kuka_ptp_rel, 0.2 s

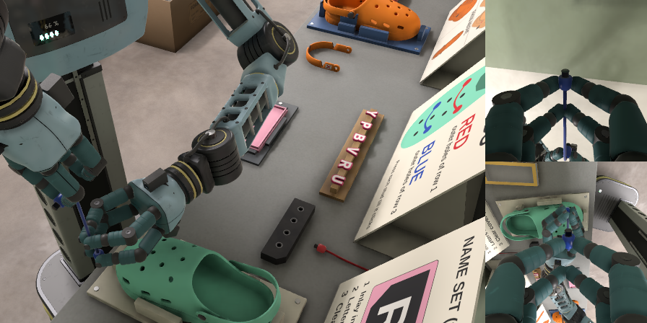R joints 118 53 -100 102 -59 91 34, 441 -178 314, -7 24 -97, -96 -29 0, 6, tips 19 -8 129, 19 14 131, -19 4 130, -19 -5 130. L joints 43 20 -68 93 -58 24 15, 439 -176 191, 7 -100 -5, 100 7 -1, 6, tips 19 10 129, 19 -12 130, -19 -7 131, -19 3 131. Torso joints 703. Base. Camera 853 -295 718, -53 48 -69, 67 74 0

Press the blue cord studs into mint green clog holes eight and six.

R: PTP_REL {A1 -0.70, A2 0.42, A3 -0.20, A4 0.32, A5 -0.11, A6 -0.80, A7 -0.32}
R: GRIP(0.0)
L: PTP_REL {A1 0.70, A2 0.51, A3 -0.78, A4 0.35, A5 -0.53, A6 -0.37, A7 0.79}
L: GRIP(0.0)
